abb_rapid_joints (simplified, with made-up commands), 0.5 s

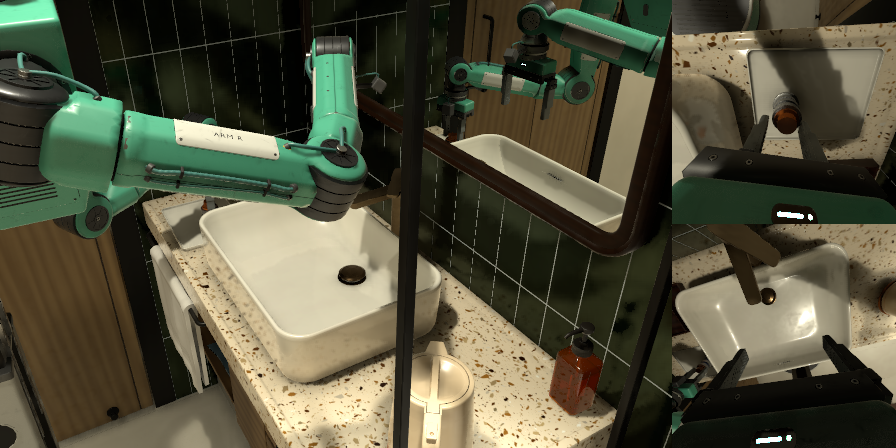R joints 69 8 -70 81 -114 102 -113, 607 45 1179, 0 0 -100, 0 -100 0, 110. L joints 2 2 32 100 0 -102 140, 417 466 910, 0 0 -100, 14 99 0, 44. Torso joints 898. Base. Camera 138 -1040 1746, 33 78 -52, 91 -41 -3
T_ROB_R: MoveAbsJ [68.7,7.5,-70.4,80.8,-114.1,102.0,-112.9], v10, fine, tool0;
T_ROB_R: g_MoveTo 110.0;
T_ROB_L: MoveAbsJ [2.3,1.7,31.8,99.7,0.3,-102.4,140.3], v10, fine, tool0;
T_ROB_L: g_MoveTo 44.4;
Set_torso [898.1];
Set_base [0.0,0.0,0.0];

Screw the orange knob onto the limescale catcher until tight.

T_ROB_L: MoveAbsJ [3.5,2.2,31.7,98.3,0.1,-102.4,140.2], v20, fine, tool0;
T_ROB_L: g_MoveTo 19.4;
